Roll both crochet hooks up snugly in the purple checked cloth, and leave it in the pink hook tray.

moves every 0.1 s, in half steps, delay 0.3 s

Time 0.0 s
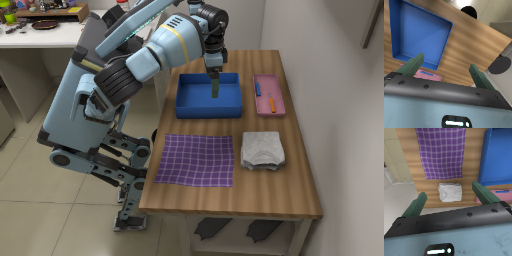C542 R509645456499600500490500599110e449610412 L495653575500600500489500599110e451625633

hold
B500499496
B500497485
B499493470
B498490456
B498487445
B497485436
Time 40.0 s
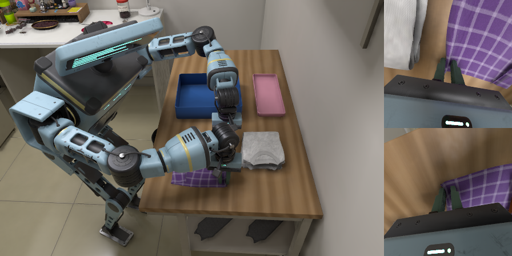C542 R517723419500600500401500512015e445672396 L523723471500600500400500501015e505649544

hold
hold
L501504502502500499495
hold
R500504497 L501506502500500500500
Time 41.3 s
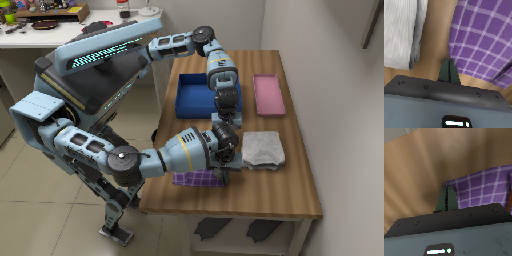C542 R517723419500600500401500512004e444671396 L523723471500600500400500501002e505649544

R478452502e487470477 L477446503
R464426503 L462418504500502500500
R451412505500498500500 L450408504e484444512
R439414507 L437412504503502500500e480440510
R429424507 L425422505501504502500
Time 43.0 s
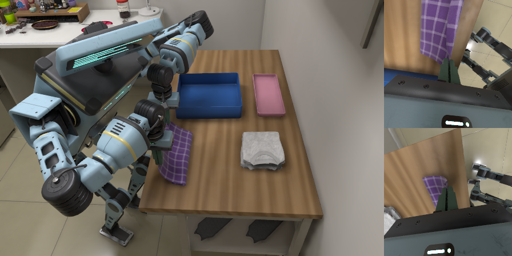C542 R460703424500600499400501509002e414660366 L463702476500600501400500507002e499633544

R491534502 L491536502
R498510501
hold
R500496500 L500496500
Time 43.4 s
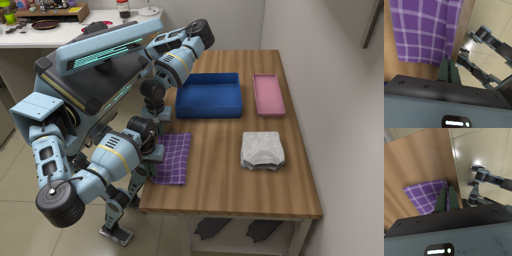C542 R453717425500600500400500509015e409667362 L456717477500600500400500508011e500638536

R504478499 L506478498
R514462499500498500540 L516460498500500500540
R539462498500498500540 L542460498500500500540
R565472495500500500540 L568474496500500500540
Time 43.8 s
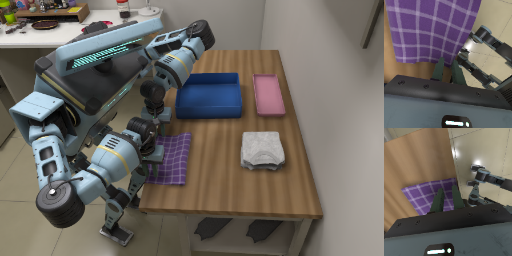C542 R453717425500600500400500509020e409668362 L456717477500600500400500508020e500639535

R581486493500500500530 L585488492500500500533
R583496493 L588496492e507510532
R569500494 L575500495
R550500496 L553500497
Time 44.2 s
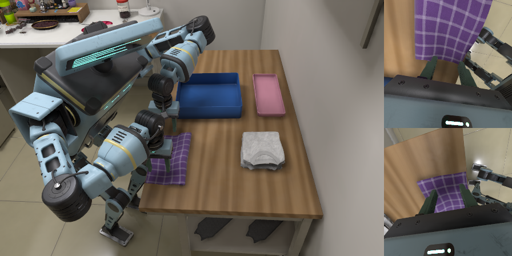C542 R463710424500600500400500508061e413665365 L466710476500600500400500508058e501637542

R528500496 L527502499
R509500498500502500500 L510500500
R500500500
hold
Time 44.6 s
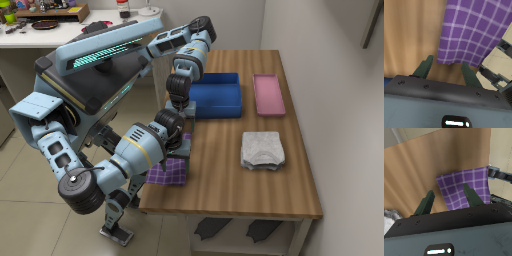C542 R477710423500600500400500508070e422665370 L481710475500600500400500508070e503640548

R500504500 L500502500
R502516496 L504516505
R503532490 L506532511
R503544490 L505544509
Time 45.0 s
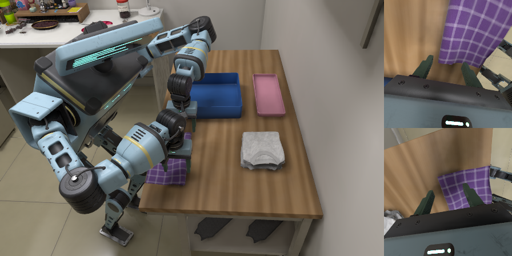C542 R477710423500600500400500509070e422665370 L481710475500600500400500508070e503640548

R504546495e499516498 L501546504
R502538499 L500538500e503514490
R500524500 L500526500
R499512498 L500512500
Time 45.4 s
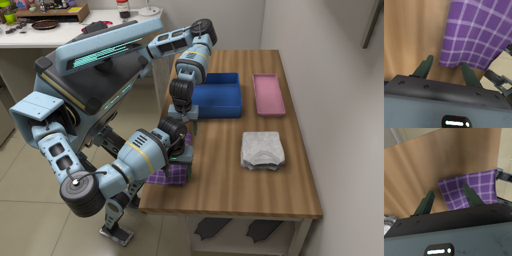C542 R477717422500600500400500508070e421668370 L482717476500600500400500508070e504643549

hold
hold
R500500503500498500460 L500500500500500500460
R501500502500500500460 L500500500500500500460
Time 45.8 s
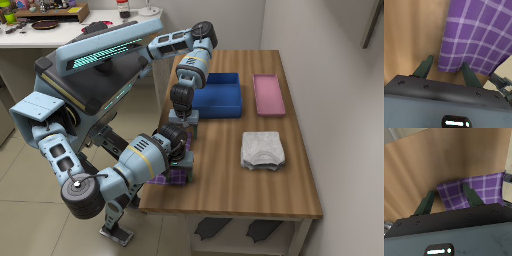C542 R477722421500600500400500509070e421670369 L482722476500600500400500508070e504646548

R500500500500500500460 L500500500500500500460
R500500500500500500460 L500500500500500500460
R500500500500500500490 L500498500500500500490
R500500500500500500490 L500500500500500500490
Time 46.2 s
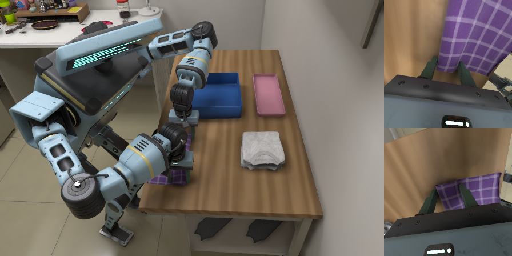C542 R477722421500600500400500508048e421670369 L482722476500600500400500508043e504646548

R500500500500500500492 L500500500500500500493
R500500500500500500490 L500500500500500500490
R500500500500500500495 L500500500500500500495
R500500500500500500495 L500500500500500500493
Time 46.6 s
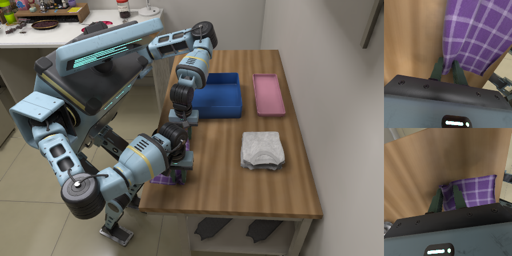C542 R477722421500600500400500508018e421670369 L482722476500600500400500508016e504646548

R500500500500500500493 L500500500500500500493
R500500500500500500495
hold
hold
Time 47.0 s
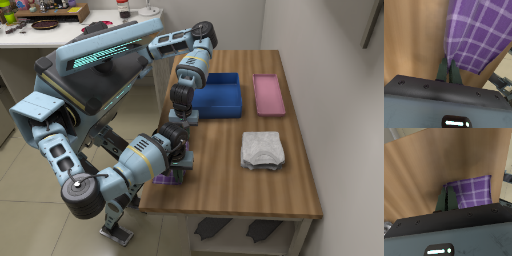C542 R477722421500600500400500508004e421670369 L482722476500600500400500508007e504646548

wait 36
R500496500 L502496499
R504476499 L504476499
R510452500 L510452500
R519434498 L520434500
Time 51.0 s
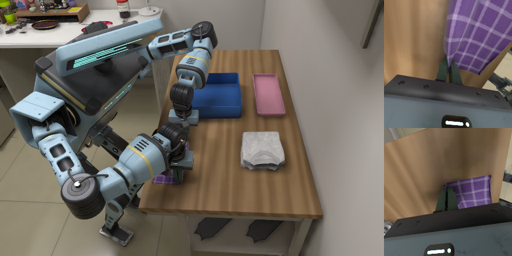C542 R477722421500600500400500508003e421670369 L482722476500600500400500508007e504646548

R529428498 L530428497
R543428497 L542430495
R553436497 L552436495
R562446495e535464536 L562446495e493482508
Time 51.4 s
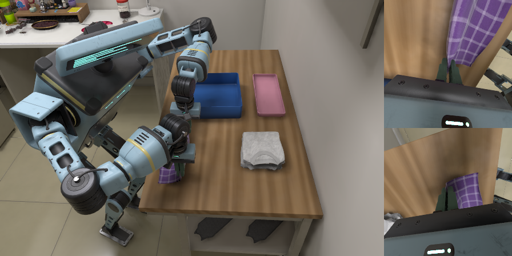C542 R480711421500600500400500508003e422666370 L485711476500600500400500508007e503642550

R569456494 L568456496e494484502
R573462493 L573462493
R575466495 L576468494
R576468494 L576470494
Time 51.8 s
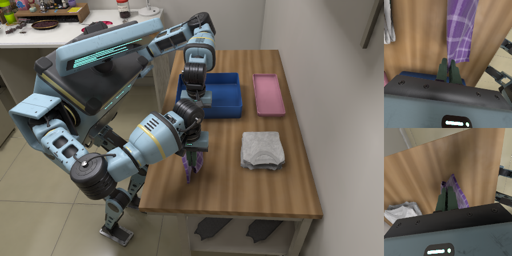C542 R492698420500600500400500508003e429659377 L497698475500600500400500508007e502638552

R575470492 L573470493500500500500
R566474494 L565474495
R550480496 L550480496
R528490496 L528488496
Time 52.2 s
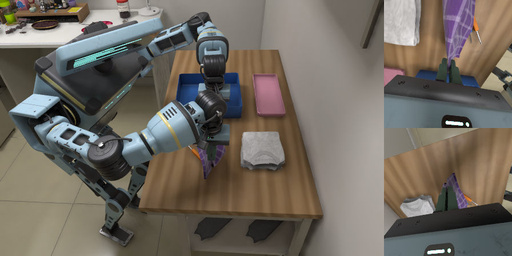C542 R509690419500600500400500508003e438654388 L513691474500600500400500508007e502637551

L509496498
hold
R500500500 L500500500
hold
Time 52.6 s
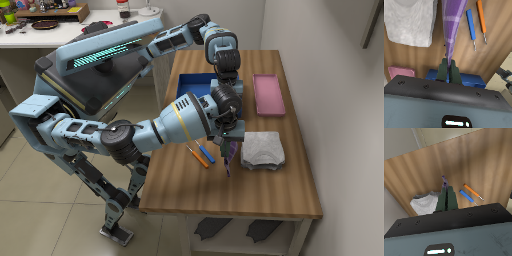C542 R518687418500600500400500508003e445651400 L522687473500600500400500508007e502637548

hold
R488520501 L488520501
R476542501 L474542502
R464552503e478524452 L464552503
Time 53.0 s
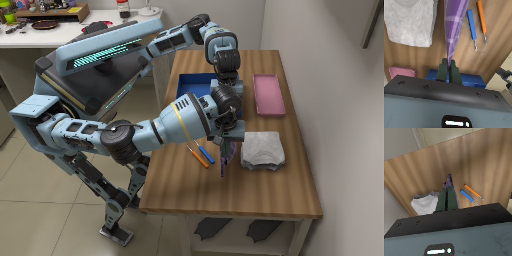C542 R518687418500600500400500508003e445651400 L522687473500600500400500508007e502637547

R458552502 L458552502
R452552504 L455550504
R452552504 L454552506e503510508
R452548504 L452550504
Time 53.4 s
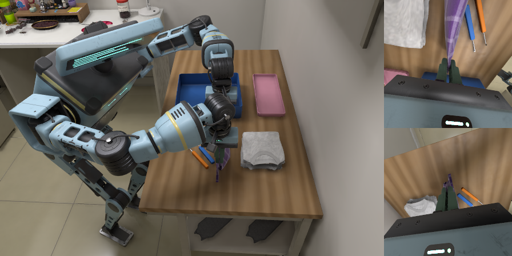C542 R512695419501600500400501508003e442654393 L517695473500600500400500508007e503640549

R452548504 L451548502
R452548504 L450548504
R452548504 L451548505
R451548502 L452548504
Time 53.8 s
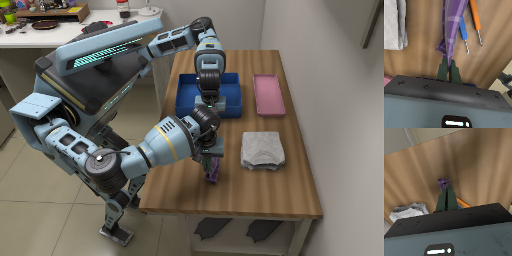C542 R500708420500600500400501508003e434662381 L505708474500600500400500508007e504643551

R452548504e472518474 L454546503
R462538504 L461538502
R474526502500500500540 L472526504500500500537
R486514501500500500540 L486512501
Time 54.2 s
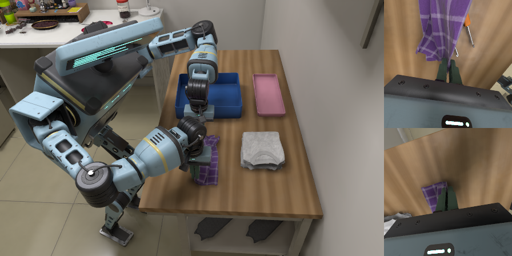C542 R491717420500600500400500508003e429667376 L496717475500600500400500508007e504646551

R494504499500500500532 L496504501
hold
L500500500
hold
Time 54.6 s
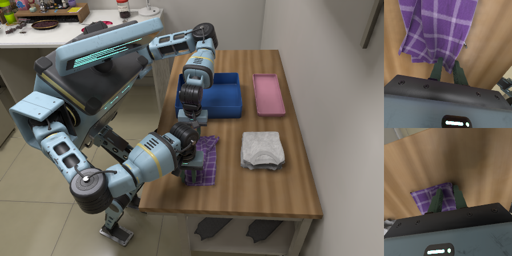C542 R486722421501600500400501508034e426669373 L491722476500600500400500508032e505648550

R501496502 L500496500
R503472500 L503472500e494480499
R512448499500500500488 L512448499500500500488
R540450496 L540450496
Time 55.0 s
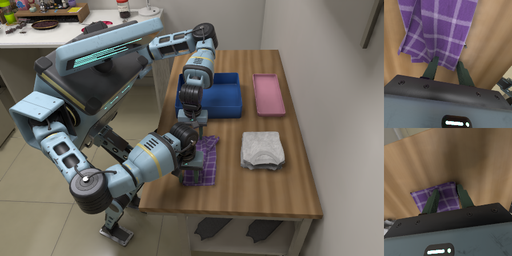C542 R486722421500600500400501508044e425669373 L491722476500600500400500508044e505648550

R570470496 L572470495
R579486494 L579488494
R568496496 L566496494
R538498496500500500500 L538498496
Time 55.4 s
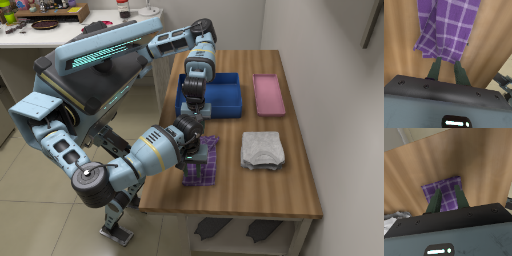C542 R492713420501600500400501508032e428666375 L496713475500600500400500508032e504644551

hold
L500500500
hold
R497502500 L497500500
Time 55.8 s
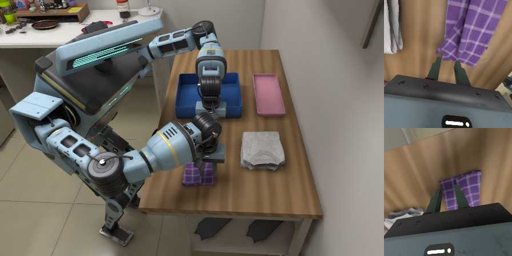C542 R503712419500600500400500508032e436665383 L508712474500600500400500508032e504646551

R481502495 L477502493
R459504489 L453502486
R438504482e456498453 L432502477e496486472
R427504481 L422504475e493484465
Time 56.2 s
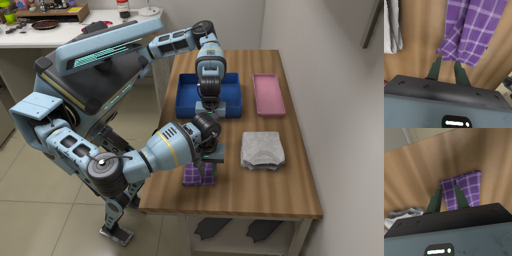C542 R503712419500600500400500508032e436665383 L508712474500600500400500508032e504646551

R435504482 L428504480
R452504487 L446504483
R475502494 L473502491
hold
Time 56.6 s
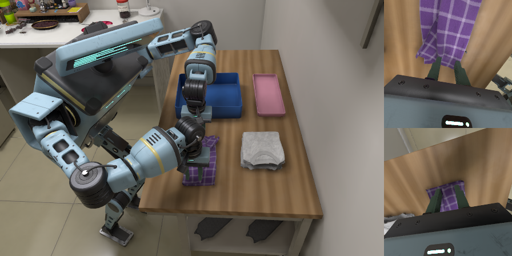C542 R489712416501600500400501508032e427665374 L493713469500600500400500508032e504644546

hold
hold
hold
hold
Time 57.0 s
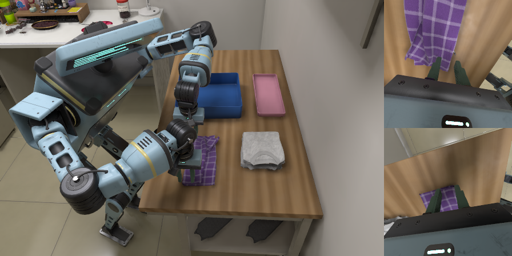C542 R485713414500600500400500508032e422665370 L488713468500600500400500508032e503643542

R502502519 L504504518
R502508539 L506510534
R502520542 L505524532
R503532530 L503536520
R503538513 L502538509
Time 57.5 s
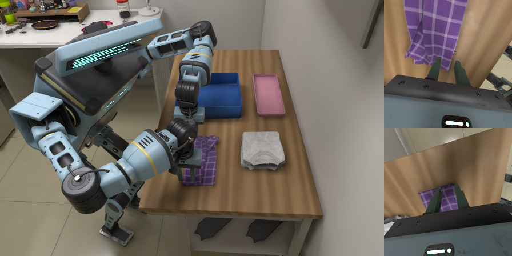C542 R485713418500600500400500508032e424666372 L488714471500600500400500508032e504643546

R500536503 L501532502
R500528500 L500524500
R500518500 L500516500
R500510500 L500508500
